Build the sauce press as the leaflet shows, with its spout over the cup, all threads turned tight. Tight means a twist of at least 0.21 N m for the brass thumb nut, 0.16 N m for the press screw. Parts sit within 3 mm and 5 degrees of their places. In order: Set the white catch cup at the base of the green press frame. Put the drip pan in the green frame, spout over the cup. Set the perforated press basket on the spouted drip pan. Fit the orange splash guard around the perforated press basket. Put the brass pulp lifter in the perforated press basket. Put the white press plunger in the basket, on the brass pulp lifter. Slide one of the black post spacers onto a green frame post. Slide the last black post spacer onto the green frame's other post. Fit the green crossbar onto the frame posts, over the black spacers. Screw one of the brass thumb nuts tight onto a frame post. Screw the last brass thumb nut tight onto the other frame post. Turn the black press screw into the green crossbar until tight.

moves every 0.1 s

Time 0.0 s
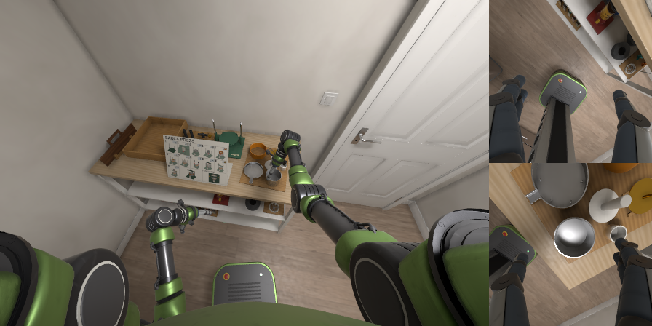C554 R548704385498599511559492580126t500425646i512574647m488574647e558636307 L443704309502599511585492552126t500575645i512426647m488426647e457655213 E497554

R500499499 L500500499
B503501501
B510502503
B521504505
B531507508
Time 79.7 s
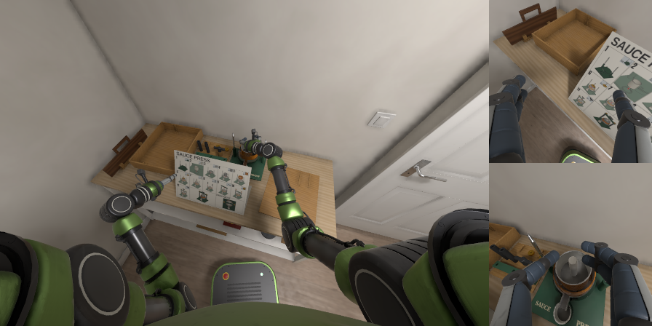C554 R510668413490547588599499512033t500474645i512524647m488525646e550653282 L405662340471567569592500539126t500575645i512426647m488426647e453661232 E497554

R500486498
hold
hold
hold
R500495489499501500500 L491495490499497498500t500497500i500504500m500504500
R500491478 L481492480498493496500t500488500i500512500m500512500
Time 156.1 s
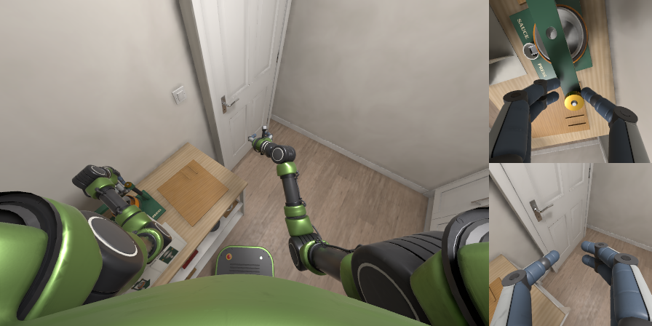C559 R523659387500549587600499501033t500474645i512524647m488525646e557657258 L350696333500600500449500586034t500527646i512477646m488476647e425653264 E502558

L533498527
L509499530t500495498i500499500
L479498518t500495498
L464499492t500499499
L465499472
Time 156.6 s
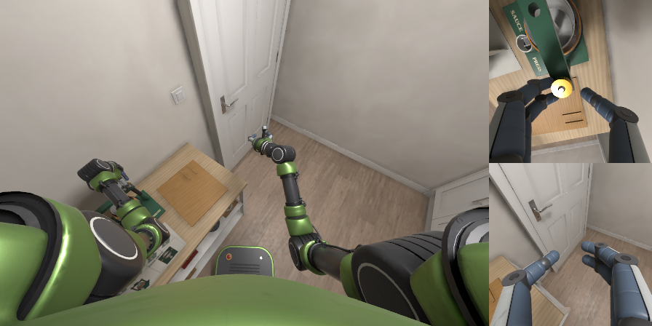C559 R522660387499549587600499501033t500474645i512524647m488525646e554657257 L348696338501600499449501586037t500525645i512469647m488472648e421652267 E502558

L483499475i500511499
L502499490i500505499
L515499503i500502500
L519499508
L514498506i500499500
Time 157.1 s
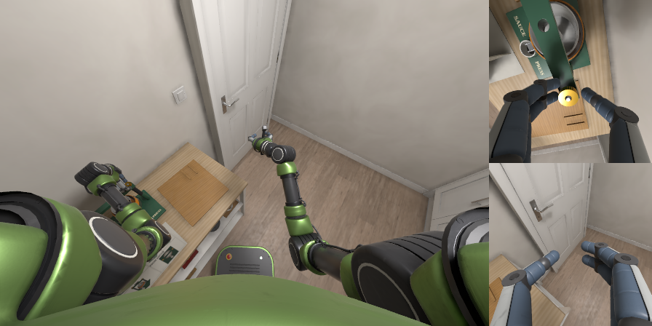C559 R523659387500549587600499501033t500474645i512524647m488525646e556657258 L350696336500600500449500586032t500525645i512477647m488476647e424653266 E502558

hold
hold
hold
hold
hold
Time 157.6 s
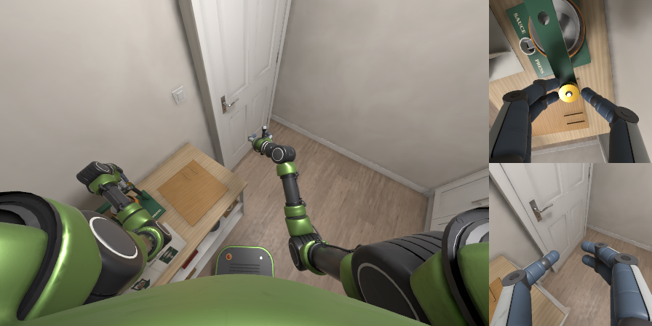C559 R522659387500549587600499501033t500474645i512524647m488525646e556657257 L351696337500600500449500586032t500525645i512476646m488476647e424653266 E502558

Lt500496500i500505500m500505500
hold
Lt500496500m500505500
Lt500496500i500505500m500501499
Lt500501500i500501500m500501499
Lt500492498i500506498m500508498
Lt500484494i500512496m500515496
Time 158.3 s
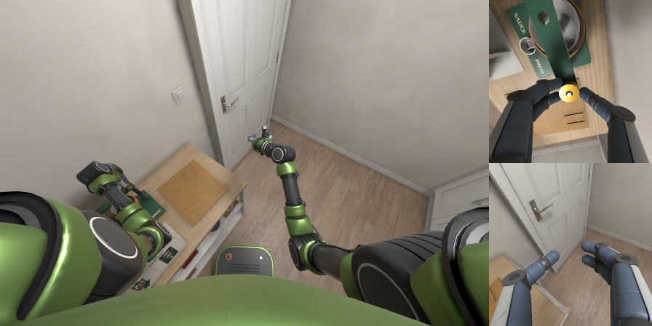C559 R522659387500549587600499501033t500474645i512524647m488525646e556657258 L351696337500600500449500586023t500520645i512481647m488480647e424653266 E502558

Lt500484494
L501499499t500484493i500513495m500515495
L501500499
L501500499500504500500i500514495m500515495
L501500499501512501500t500483493i500514495m500516494
L501499499501519501500t500481492i500516494m500518493
L501499499501523500500t500479491i500517494m500519493
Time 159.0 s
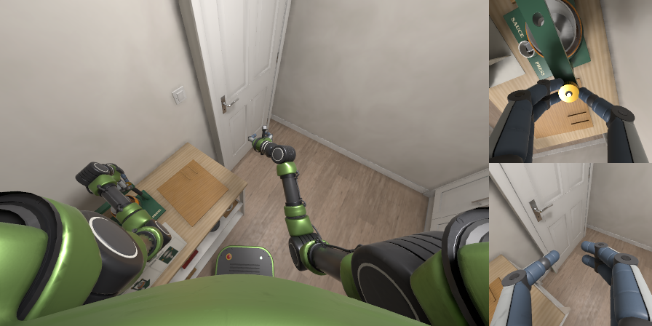C559 R522659387500549587600499501033t500474645i512524647m488525646e556657258 L350696337500600500458500591020t500519644i512482646m488481646e423653266 E502558

L501499499500524500500
L501499499500525500500
L500499499500525500500i500518493
L500499499501525500500
L500499499501525500500
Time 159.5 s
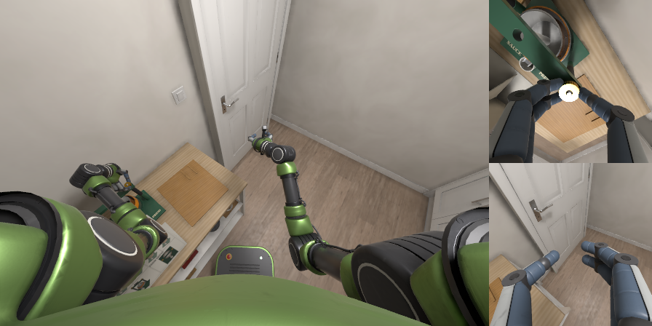C559 R522659387500549587600499501033t500474645i512524647m488525646e555657257 L351696337500600500491500600020t500518644i512481646m488482646e420651267 E502558

L500499499501525500500
L500499499500522500500
L500499499500517500500
L499499499500513500500
L499499499500510500500
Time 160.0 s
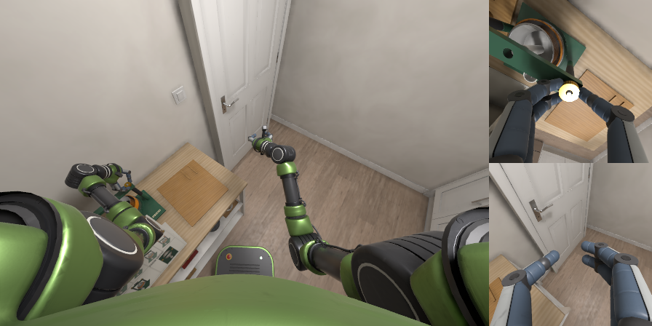C559 R522659387500549587600499501033t500474645i512524647m488525646e555657258 L351696337500600500519500598019t500519644i512481646m488483646e417650268 E502558

L499499499500509500500
L500499499501509501500
L500499499501509501500
L499499499500509500500
L499499499500509500500
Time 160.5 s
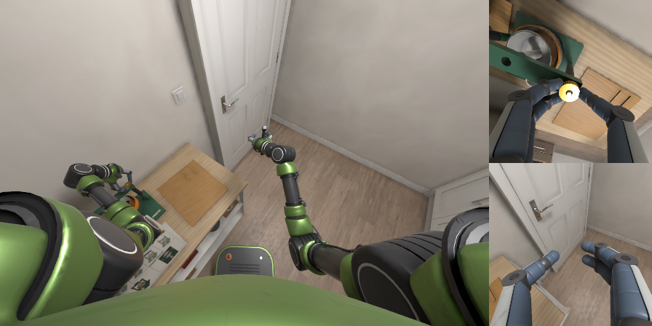C559 R522659387500549587600499501033t500474645i512524647m488525646e555657258 L351696337500600500530500595019t500519644i512481646m488483646e415649269 E502558

L499499499500509500500
L500499499500509500500
L500499499500509500500
L500499499500509500500
L500499499500498500500
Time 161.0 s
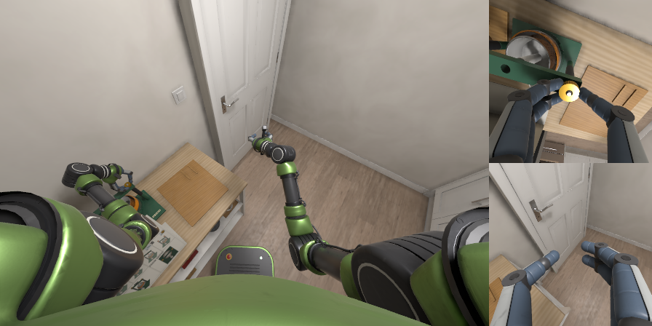C559 R522659387500549587600499501033t500474645i512524647m488525646e555657258 L351696337500600500541500591019t500519644i512481646m488483646e413648270 E502558

Li500519493m500516494
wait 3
Lt500488496i500511497m500509497
Lt500499500i500501500m500501500
Lt500501500i500499500m500499500
Lt500502500i500498500m500498500
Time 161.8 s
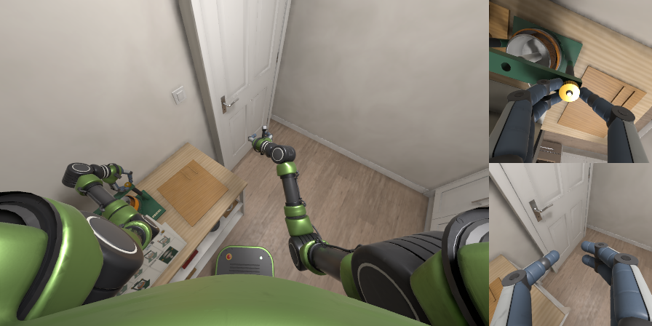C559 R522659387500549587600499501033t500474645i512524647m488525646e555657258 L351696337500600500537500593022t500520645i512480647m488482647e414648270 E502558

Lt500503500i500497500m500497500
Lt500507500i500493500m500491500
Lt500508500m500490500
Lt500505501i500495500m500493500
Lm500497500
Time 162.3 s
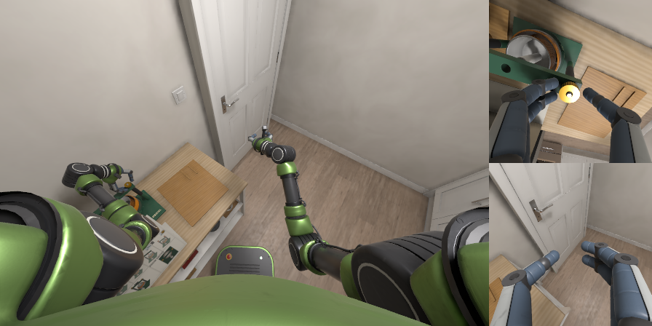C559 R522659387500549587600499501033t500474645i512524647m488525646e556657257 L351696337500600500537500593039t500528645i512473647m488472647e414648269 E502558

Lt500501500
hold
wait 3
L502493499
L502483499
L499475497
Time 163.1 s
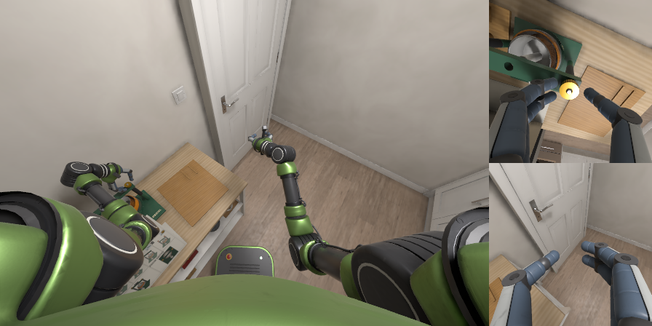C559 R522659387500549587600499501033t500474645i512524647m488525646e556657257 L351693337500600500537500593040t500529645i512473647m488472647e414648270 E502558

L495474492500499501500
L486478484501498502500
L474484472501496503500
L463488462501495504500
L456492455501494505500
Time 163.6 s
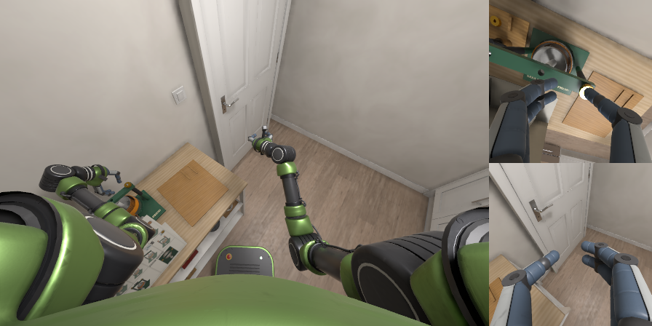C559 R522659387500549587600499501033t500474645i512524647m488525646e556657257 L342686328497600501533500594040t500529645i512473647m488472647e411648267 E502558

L453494452501494505500
L452495451501494505500
L452497451501494505500
L453500451501494506500
L454507452501494506500
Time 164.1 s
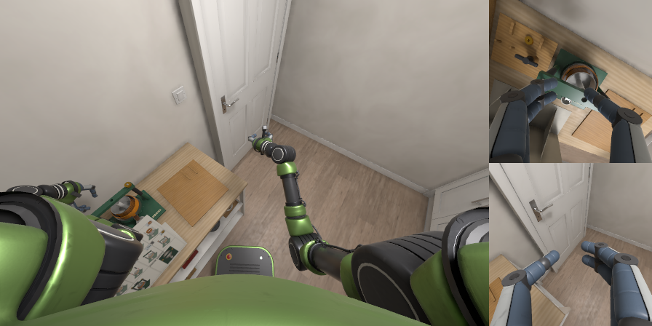C559 R523659387499549587600499501033t500474645i512524647m488525646e556657258 L322685308490599502525501597040t500529645i512473647m488472647e404645262 E502558

L455515452501494506500
L458524453501494506500
L460531455501493506500
L462535457501493506500
L464539458501493506500
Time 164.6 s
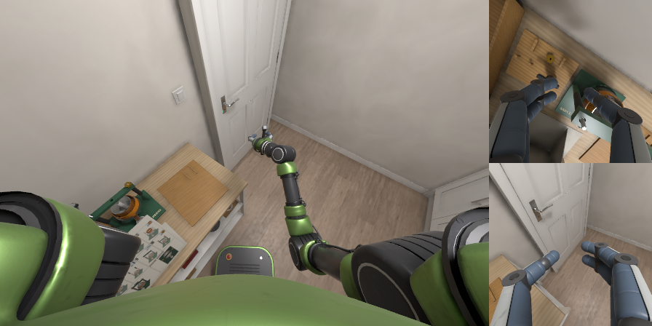C559 R523659388499549587600499501033t500474645i512524647m488525646e556657258 L304697290482598502516500599040t500529645i512473647m488472647e397642256 E502558

L466540460501494506500
L469540462501494506500
L473536467501495506500
L479529473501496505500
L486519481
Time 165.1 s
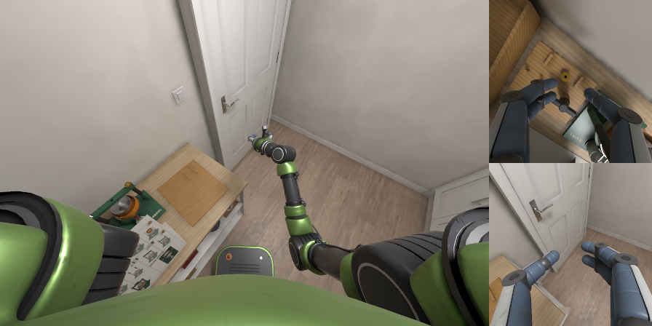C559 R523659388499549587600499501033t500474645i512524647m488525646e556657258 L292712277475597503509500600040t500529645i512472647m488472647e389637251 E502558

L493510488500498502500
hold
hold
hold
hold
hold
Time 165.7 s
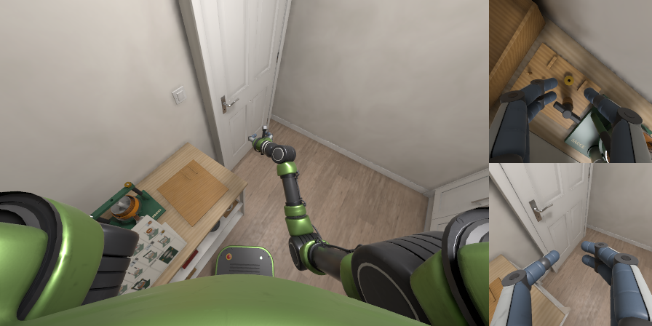C559 R523659388500549587600499501033t500474645i512524647m488525646e556657258 L291714275474597502508500600040t500529645i512472647m488472647e387635250 E502558

hold
L501498500
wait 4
R501503499e500503501 L501503499e499503500
R501509499e500510501 L501509499e499509500
R501518499e500518500 L501518499e499517500
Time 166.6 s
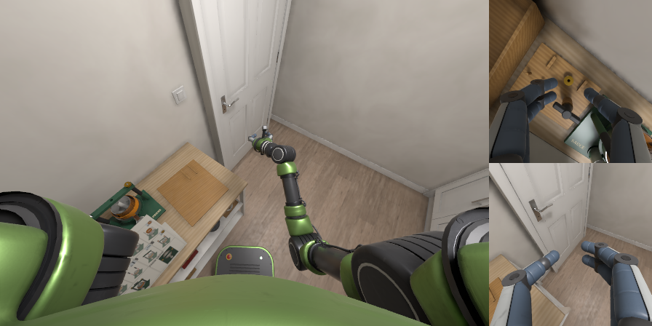C559 R523660388500549587600499501033t500474645i512524647m488525646e556657258 L291714275474597502508500600040t500529645i512472647m488472647e387635250 E502558

R501527499e500524499 L501526499e497522500
R501532499e500527499 L501532499e496524500
R501531499e500528499 L501530499e497525500
R501528499e500527500 L501528499e498526500
R501527498e500527500 L501526499e499526500
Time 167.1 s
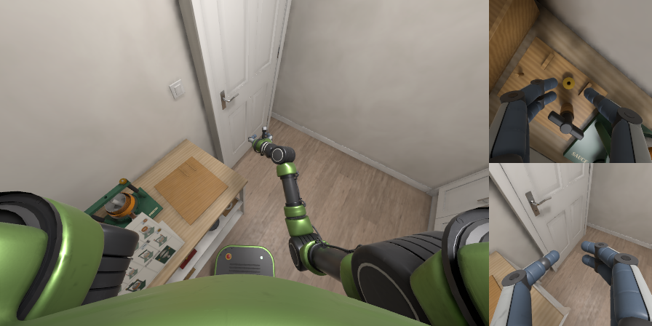C559 R523661388500549587600499501033t500474645i512524647m488525646e556657257 L291715275474597502508500600040t500529645i512472647m488472647e386634250 E502558

R502527498e500527500 L501526499e499526500
R502526498e500527500 L501525499e499527500
R501526499e500527501 L501526499e499527500
R501524499e500527502 L501524499e500528500
R501520499e499527503 L502520499e502529500
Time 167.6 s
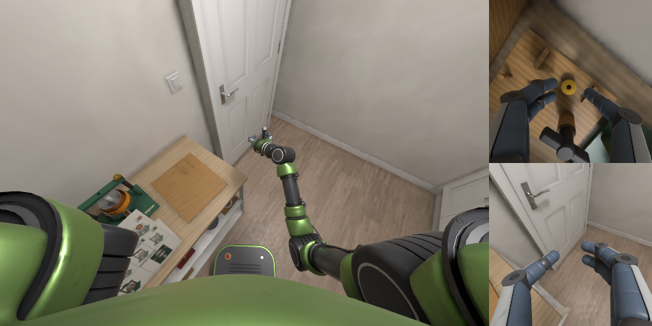C559 R523661388500549587600499501033t500474645i512524647m488525646e556657257 L291715275474597502508500600040t500529645i512472647m488472647e386634250 E502558

Le502521500
hold
hold
hold
L501506499
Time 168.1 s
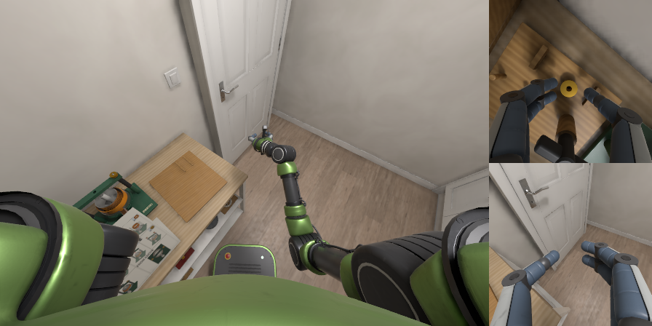C559 R523659388500549587600499501033t500474645i512524647m488525646e556657258 L291714275474597502508500600040t500529645i512472647m488472647e387635250 E502558

L501512499
L501516499
L501516499
L501511499
R501500499
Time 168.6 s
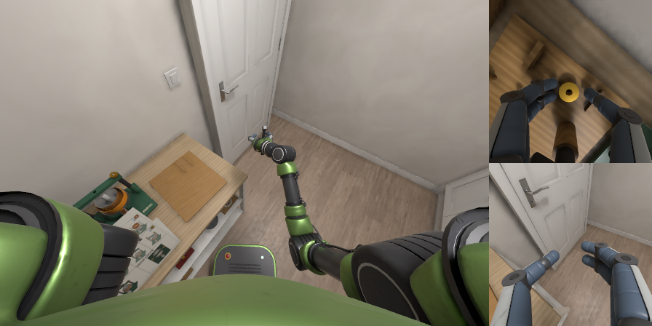C559 R523659388500549587600499501033t500474645i512524647m488525646e556657258 L291719275474597502508500600040t500529645i512472647m488472646e384632250 E502558

hold
hold
hold
Lt500497500i500504500m500504500
Lt500496500i500505500
Li500505500
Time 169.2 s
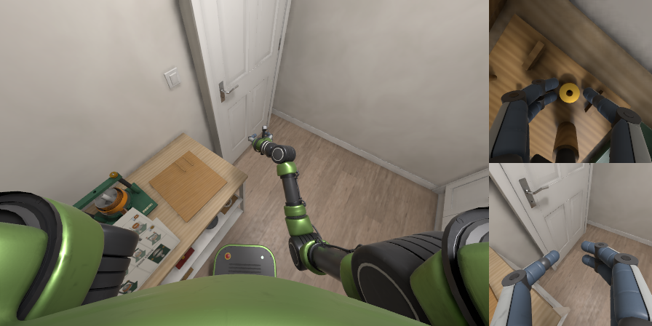C559 R522660388500549587600499501033t500474645i512524647m488525646e556657258 L290719275474597502507500600036t500527645i512475647m488473646e383632250 E502558

Lt500496501i500505500m500504501
Lt500496501i500505500
Lt500496500i500505500m500504500
Lt500494500i500505500m500505500
Lt500494500i500505500m500506500
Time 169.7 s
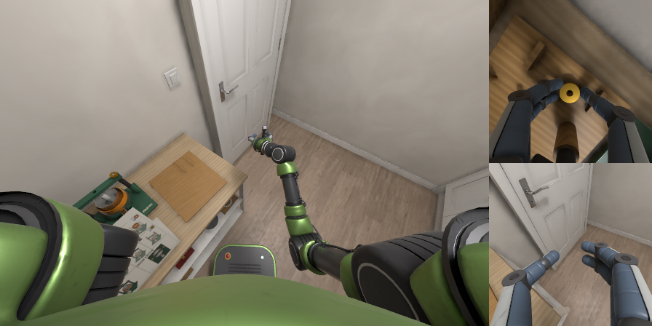C559 R522660388500549587600499501033t500474645i512524647m488525646e556657258 L290719275474597501507501600027t500522646i512481647m488474647e383632250 E502558

Lt500499500i500501500
Lm500505500
Lt500502499i500500499m500506499
Lm500506500
hold
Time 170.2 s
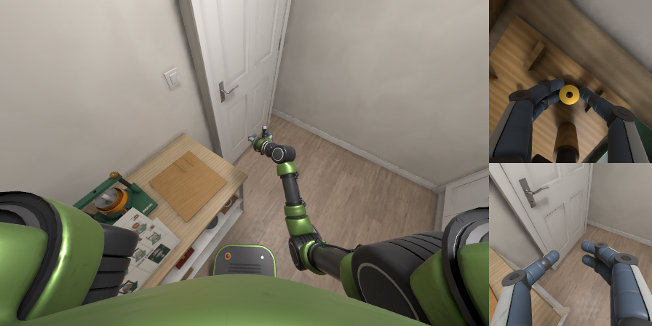C559 R522659388500549587600499501033t500474645i512524647m488525646e556657258 L290719275474597501508501600024t500522645i512482646m488478647e383632250 E502558

Lt500498500i500501500m500501500
Lt500494499i500504499m500503499
Lt500491497i500506498m500506498
L503500500t500491497i500506498m500507498
L503495500i500506498m500508498
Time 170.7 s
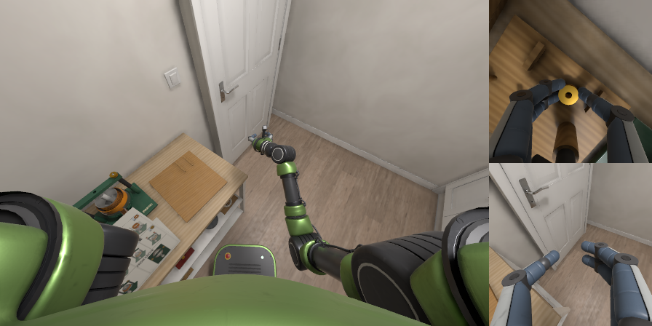C559 R523659388500549587600499501033t500474645i512524647m488525646e556657258 L290719275474597502508500600020t500518645i512484646m488478646e383632250 E502558

L503489500t500494498
L502488499m500508498
hold
hold
L501497499
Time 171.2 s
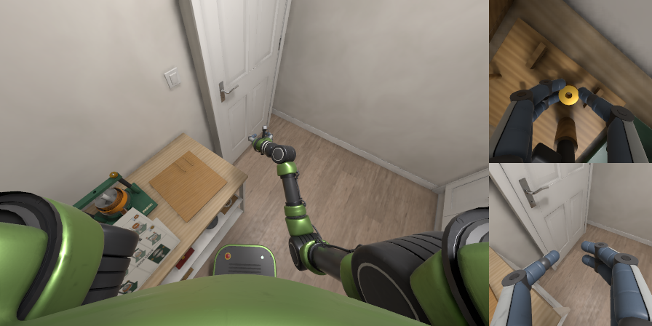C559 R523659388500549587600499501033t500474645i512524647m488525646e556657258 L291716275474597502508500600020t500519645i512484646m488479646e386634250 E502558

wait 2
R501497499 L501497499
R501492499e500493501 L501491499e499492500
R501484499e500484501 L502483499e498483500
R501475499e500476501 L501474499e499475500
R501468499e500472502 L501467499e500473500
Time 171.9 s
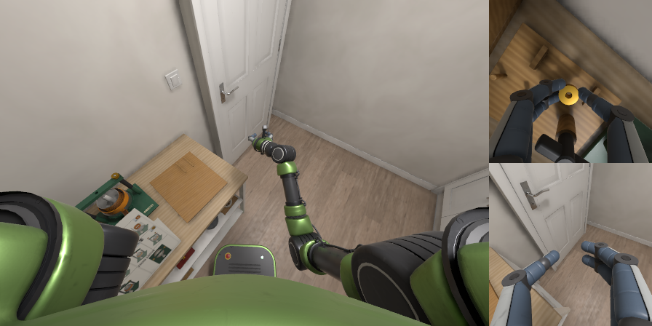C559 R523659388500549587600499501033t500474645i512524647m488525646e556657258 L291716275474597502508500600020t500519645i512484646m488479646e386634250 E502558

R501466498e499472502 L501465499e501473500
R501468499e500472502 L501467499e500473500
R501471499e500473501 L502471499e499472500
R501472499e500472501 L501471499e499471500
R501473499e500472500 L501472499e498470500
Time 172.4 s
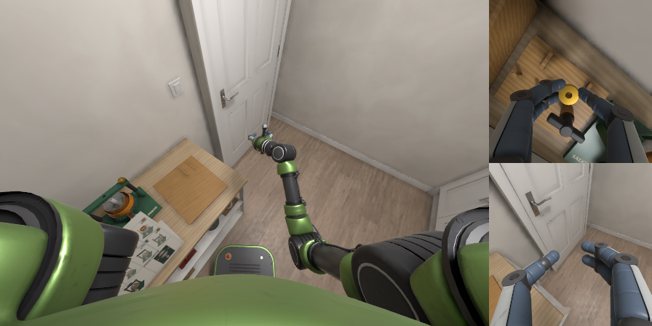C559 R523658388500549587600499501033t500474645i512524647m488525646e556657258 L291715275474597502508500600020t500519645i512484646m488479646e387635250 E502558

R502472498e500472500 L501471499e498470500
R502473498e500472500 L501472499e498470500
R502477499e500472499 L501475499e496469500
R501484499e500479499 L501483499e495474500
hold
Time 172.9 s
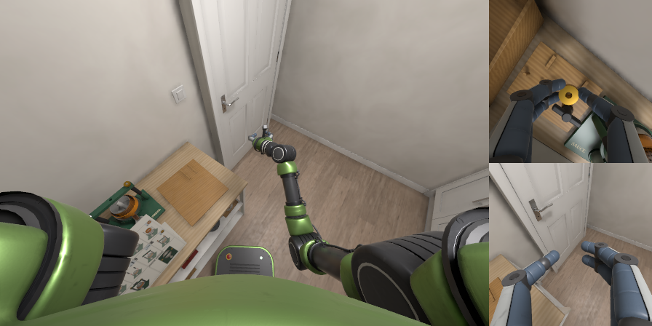C559 R523659388500549587600499501033t500474645i512524647m488525646e556657258 L291716275474597502508500600020t500519645i512484646m488479646e386634250 E502558

hold
hold
hold
L506491504500494500500
L511483509499488499500
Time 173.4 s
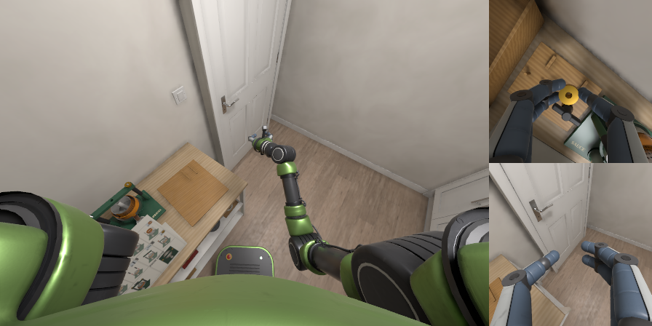C559 R523660388500549587600499501033t500474645i512524647m488525646e556657258 L291716276474597502506500600020t500519645i512484646m488479646e387635250 E502558

L518475515499483499500
L522469517499480499500
L526467518500478500500
L527466519500476500500
L528465519500476500500
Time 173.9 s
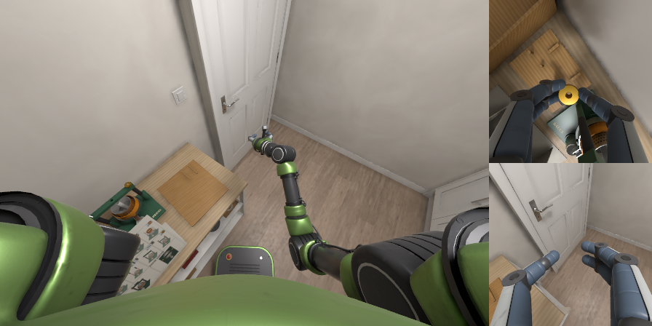C559 R523660388500549587600499501033t500474645i512524647m488525646e556657258 L299705282476597493479501598020t500519645i512484646m488479646e401645253 E502558

L527464519499475500500
L528463518499475501500
L528463518500475501500
L529466518500475501500
L530471518500476501500
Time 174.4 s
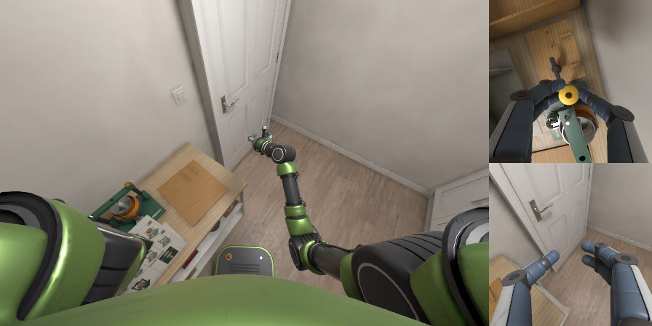C559 R523659388500549587600499501033t500474645i512524647m488525646e556657258 L310691290479597485447502584020t500519645i512484646m488479646e413650257 E502558

L530478517500476501500
L528486516501477501500
L522498513501481501500
L515507508501487500500
L508509504
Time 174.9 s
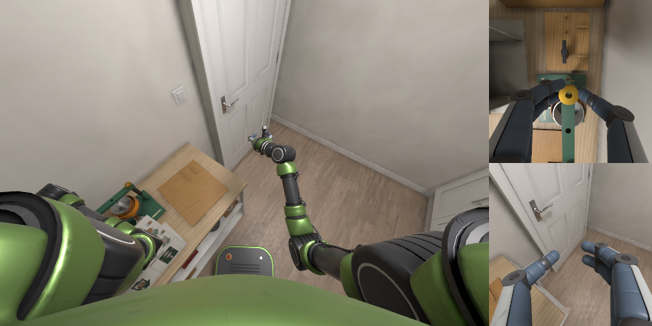C559 R522659387500549587600499501033t500474645i512524647m488525646e556657258 L320686296483596480424500565020t500519645i512484646m488479646e419652259 E502558

hold
hold
hold
hold
L501500498502500500500
L500501497503500500500
